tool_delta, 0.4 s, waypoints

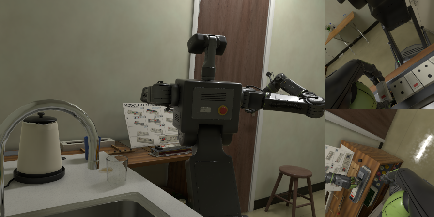R 491 186 1817, -95 29 -8, 20 81 56, 96, tips 15 -12 123, 21 106 124, 4 106 125, -13 107 122, -28 104 102. L 164 446 1926, 0 100 -1, -54 1 84, 39, tips 15 -19 124, 24 -73 125, 6 -73 125, -10 -42 56, -22 -42 51. Base. Camera 534, 1 14 99, 100 -6 0

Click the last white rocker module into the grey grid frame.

R500499501500500500500t500500500i500500500m500500500r500500500l500500500 L495502519499499500485t504461486i498520495m499519493r500501501l501501501 B500500500
